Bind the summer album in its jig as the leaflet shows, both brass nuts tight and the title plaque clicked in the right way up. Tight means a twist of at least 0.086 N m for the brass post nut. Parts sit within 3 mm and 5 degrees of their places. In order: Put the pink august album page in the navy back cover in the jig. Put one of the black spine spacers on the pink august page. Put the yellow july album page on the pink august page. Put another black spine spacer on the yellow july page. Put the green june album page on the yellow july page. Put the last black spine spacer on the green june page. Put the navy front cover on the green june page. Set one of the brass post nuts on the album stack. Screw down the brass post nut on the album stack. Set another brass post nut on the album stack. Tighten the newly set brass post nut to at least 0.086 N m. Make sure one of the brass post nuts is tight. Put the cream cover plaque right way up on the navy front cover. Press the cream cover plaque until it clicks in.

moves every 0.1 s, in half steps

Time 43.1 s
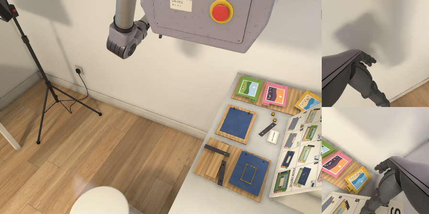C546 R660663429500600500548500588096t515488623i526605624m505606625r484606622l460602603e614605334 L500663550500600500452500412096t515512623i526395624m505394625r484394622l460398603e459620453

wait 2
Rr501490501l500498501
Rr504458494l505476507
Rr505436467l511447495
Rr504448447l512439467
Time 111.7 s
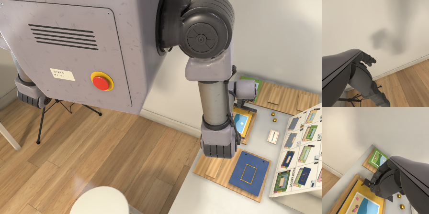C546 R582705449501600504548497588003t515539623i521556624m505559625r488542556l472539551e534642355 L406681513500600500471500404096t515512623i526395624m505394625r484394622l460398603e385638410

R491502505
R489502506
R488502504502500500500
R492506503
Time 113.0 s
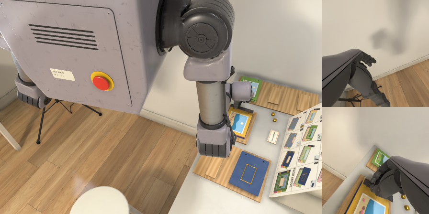C546 R579707450501600504548496588003t515539623i521556624m505559625r488542556l472539551e531643356 L406681513500600500471500404096t515512623i526395624m505394625r484394622l460398603e385638410

hold
R502502498
R500502500
R500504502
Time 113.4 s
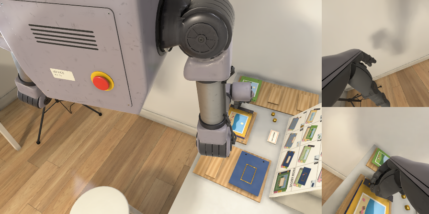C546 R580708450501600504548496588003t515539623i521556624m505559625r488542556l472539551e531643357 L406681513500600500471500404096t515512623i526395624m505394625r484394622l460398603e385638410

R498502500
R500502498
hold
R502502502
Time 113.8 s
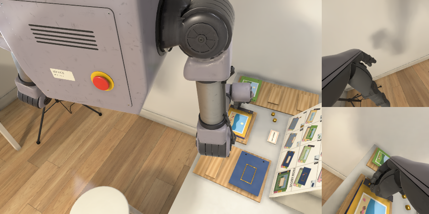C546 R579708450501600504548496588003t515539623i521556624m505559625r488542556l472539551e531643357 L406681513500600500471500404096t515512623i526395624m505394625r484394622l460398603e385638410

R500502502
R498502500
hold
R502502498
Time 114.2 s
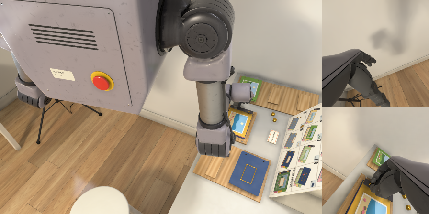C546 R579709450501600504548496588003t515539623i521556624m505559625r488542556l472539551e531643357 L406681513500600500471500404096t515512623i526395624m505394625r484394622l460398603e385638410

R502502500
R500502502
R498502502
R500506500
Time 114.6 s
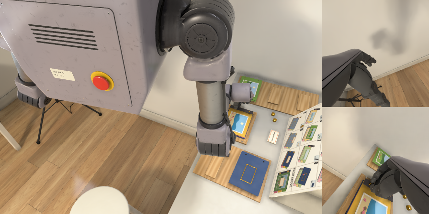C546 R579709450501600504548496588003t515539623i521556624m505559625r488542556l472539551e531643357 L406681513500600500471500404096t515512623i526395624m505394625r484394622l460398603e385638410

R500508498
R500508500
hold
R500502500
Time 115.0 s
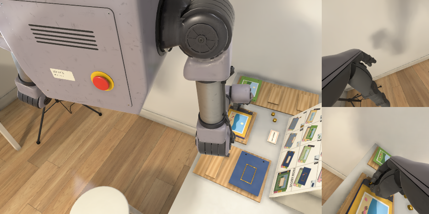C546 R579711450501600504548496588003t515539623i521556624m505559625r488542556l472539551e531643358 L406681513500600500471500404096t515512623i526395624m505394625r484394622l460398603e385638410

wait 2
Rt501506498i500497499l500501500
Rt500501499i500501500m500499499r500499503l500499503
Rt500495501i500505501m500503500r500500506l501498506
Rt500492502i501507501m500504501r500500507l500499505
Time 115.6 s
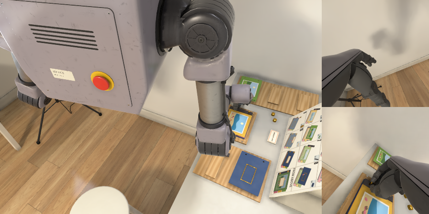C546 R579711450501600504548496588007t515537623i521558625m505560624r488542560l473538555e531643358 L406681513500600500471500404096t515512623i526395624m505394625r484394622l460398603e385638410

Rt500492502m500504501r500499506l500499505
Rr500499504l500500503
R500496500r500498503
R500490500l500500501
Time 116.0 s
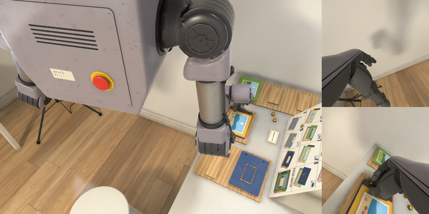C546 R579710450501600504548496588017t515531625i522563625m505563625r489541565l473538559e531643357 L406681513500600500471500404096t515512623i526395624m505394625r484394622l460398603e385638410

R504478497
R513466492498500500500
R528460486
R545464478496500501500
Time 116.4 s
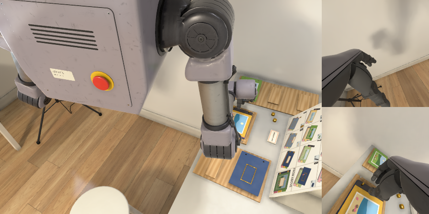C546 R582704449501600504548496588017t515531625i522563625m505563625r489540566l473538559e534642354 L406681513500600500471500404096t515512623i526395624m505394625r484394622l460398603e385638410

R553470471
R551474473496500501500
R541478478496500501500
R530484486
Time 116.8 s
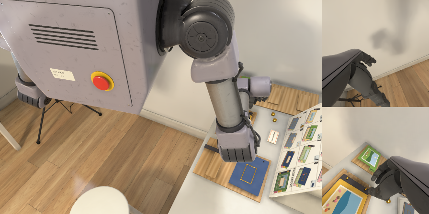C546 R594698443500600501548499588017t515531625i522563625m505563625r489540566l473538559e545639349 L406681513500600500471500404096t515512623i526395624m505394625r484394622l460398603e385638410

R519490489498500500500
hold
hold
hold
hold
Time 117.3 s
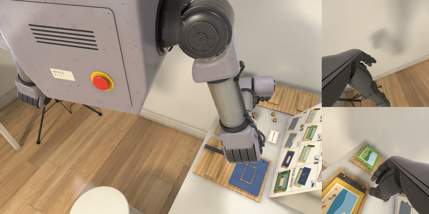C546 R595697442500600500548500588017t515531625i522563625m505563625r489540566l473538559e548638348 L406681513500600500471500404096t515512623i526395624m505394625r484394622l460398603e385638410

B501500501
B508497508
B522493522
B537490537
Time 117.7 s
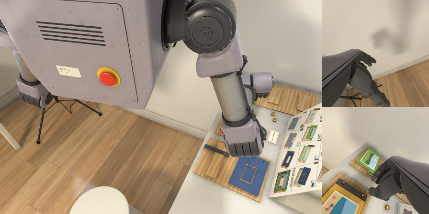C546 R595697451500600500544500590017t515531625i522563625m505563625r489540566l473538559e550638353 L403681515500600500475500403096t515512623i526395624m505394625r484394622l460398603e386638411

B548488547
B550487549
B546488546
B533491534
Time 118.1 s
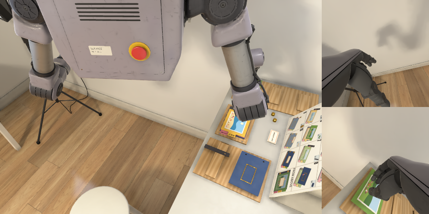C546 R594697485500600500533500594017t515531625i522563625m505563625r489540566l473538559e562638384 L395681524500600501487501401096t515512623i526395624m505394625r484394622l460398603e391638418

B517495518
hold
R500502494
hold
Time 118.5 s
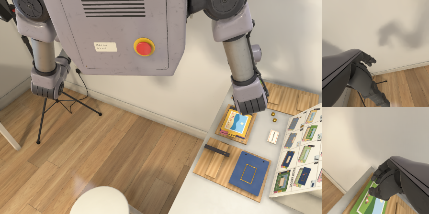C546 R592697492500600500530500595017t515531625i522563625m505563625r489540566l473538559e564638391 L392681524500600500490500400096t515512623i526395624m505394625r484394622l460398603e392638420

hold
hold
hold
R502498498500510500500t500498500i500502500m500502500
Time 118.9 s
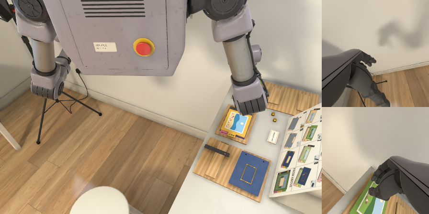C546 R592697492500600500531500595017t515531625i522563625m505563625r489540566l473538559e564638391 L392681525500600500490500400096t515512623i526395624m505394625r484394622l460398603e392638420

R506494498500522500500t500495500i500505500m500505500
R510492497500538500500t500492500i501508500m500509500
R514490497500548500500t500490500i501510500m500510500
R514490495500556498500t500489500i501511500m500511500
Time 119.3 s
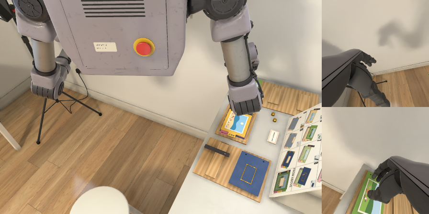C546 R595695491500600500557500582036t515522625i523572625m505573625r489540566l473538559e561639392 L393681525500600500490500400096t515512623i526395624m505394625r484394622l460398603e392638420

R516490495500562498500t500488500i501511500m500511500
R516494497500562500500t500488500i501511500m500511500
R518496495500562500500t500488500i501511500m500511500
R516498495500562498500t500490500i501510500m500510500
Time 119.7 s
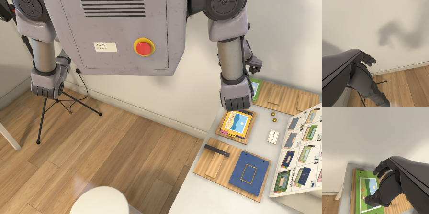C546 R598694490500600500585500553060t515509625i524584625m505585625r489540566l473538559e555641398 L393681525500600500490500400096t515512623i526395624m505394625r484394622l460398603e392638420

R516502495500564498500
R516504497500564500500
R518506495498564500500
R516510495498562500500
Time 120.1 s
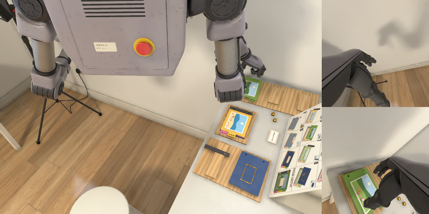C546 R602695489500600500600500502073t515503625i525591625m505591625r489540566l473538559e552641409 L393681525500600500490500400096t515512623i526395624m505394625r484394622l460398603e392638420

R516512495500560500500
R514512497500554500500
R512510497498544498500
R508510497498532500500
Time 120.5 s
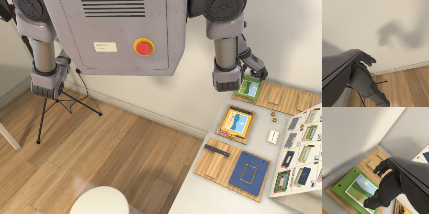C546 R605697488501600500594499466073t515503625i525591625m505591625r489540566l473538559e552639419 L393681525500600500490500400096t515512623i526395624m505394625r484394622l460398603e392638420

R506508498500522500500
R504504498500512500500
hold
hold
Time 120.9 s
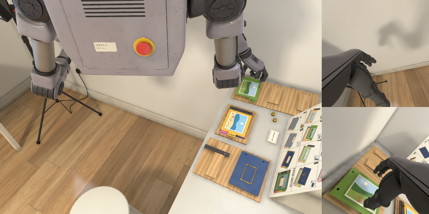C546 R605698488501600500591499459073t515503625i525591625m505591625r489540566l473538559e552638423 L392681525500600500490500400096t515512623i526395624m505394625r484394622l460398603e392638420

R500514500500500500500
R500528500500502500500
R498542500500504500500
R498548500500504500500
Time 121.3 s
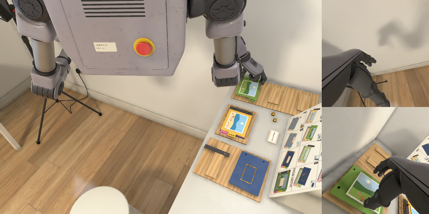C546 R605703488501600500590499457073t515503625i525591625m505591625r489540566l473538559e552638424 L392681525500600500490500400096t515512623i526395624m505394625r484394622l460398603e392638420

R498544500
R500534500500502500500
R500522498
R500512500
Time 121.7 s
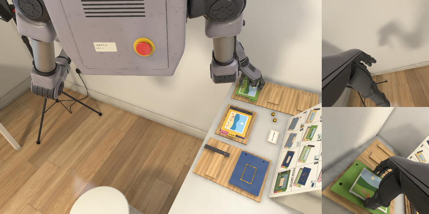C546 R605711488501600500590499456073t515503625i525591625m505591625r489540566l473538559e551637428 L392681525500600500490500400096t515512623i526395624m505394625r484394622l460398603e392638420

hold
hold
Rt500498500i500498500m500498500
Ri499494500m500495500
Ri499491500m500491500
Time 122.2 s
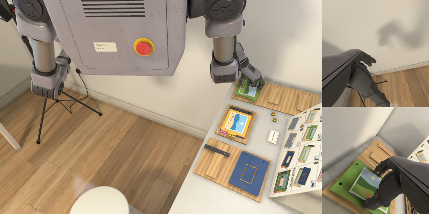C546 R605712488501600500590499456073t515501625i524589625m505589625r489540566l473538559e551637428 L393681525500600500490500400096t515512623i526395624m505394625r484394622l460398603e392638420

Rt500499500i499489500m500489500
Rt500499500i500495500m500495500
Ri500499500m500499500
Rt500505500i500499500m500499499r500500499
Rt501511501i500496500m500496500r500500497l500500498
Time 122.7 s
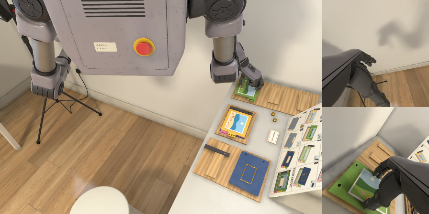C546 R605711488501600500590499456066t515501625i524581625m505583625r489540566l473538559e551637428 L393681525500600500490500400096t515512623i526395624m505394625r484394622l460398603e392638420

Rt501514500i500494499m500494499
Rr500500497l500500497
Rr500500497
Rl500500498
Rr500500497l500500498
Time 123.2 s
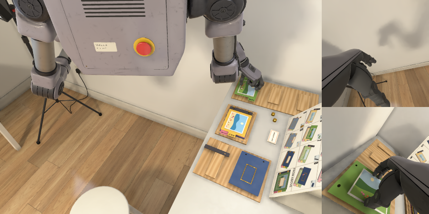C546 R605711488501600500590499456061t515504625i523580625m505582625r489540561l473538556e551637428 L393681525500600500490500400096t515512623i526395624m505394625r484394622l460398603e392638420

Ri500496500r500500497l500500498
R500498500
R500494500r500501497l500501498
R500486500
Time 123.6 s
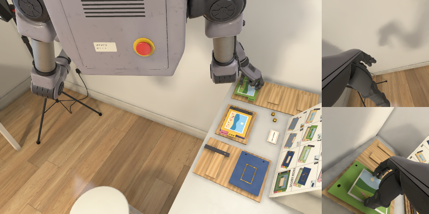C546 R605711488501600500590499456061t515504625i523580625m505582625r488540557l473538553e551637428 L392681525500600500490500400096t515512623i526395624m505394625r484394622l460398603e392638420

R500478500
R502472500r500501499l500501498
R502468500
R500466500
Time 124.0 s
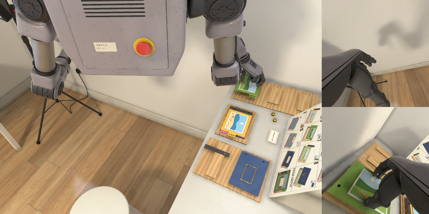C546 R605704488501600500590499456061t515504625i523580625m505582625r488542556l472539551e552638425 L393681525500600500490500400096t515512623i526395624m505394625r484394622l460398603e392638420

R496466496r500502499l500501499
R489476481
R480486461
R468492436
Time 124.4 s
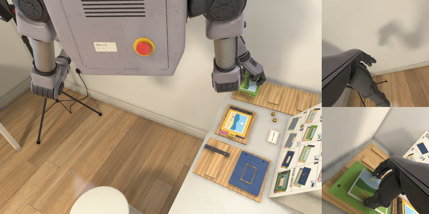C546 R602700482501600500590499456061t515504625i523580625m505582625r488543555l472540551e551640419 L393681525500600500490500400096t515512623i526395624m505394625r484394622l460398603e392638420

R459492419500502500500
R456494411
R458496411
R457498415
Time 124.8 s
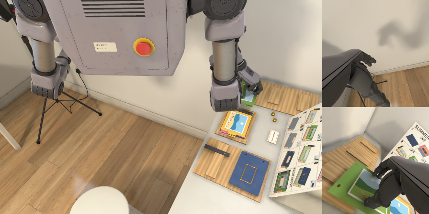C546 R594698466501600500589499455061t515504625i523580625m505582625r488543555l472540551e547643399 L392681525500600500490500400096t515512623i526395624m505394625r484394622l460398603e392638420

R455502413500502500500
R455506413
R457508413
R457512413498502500500
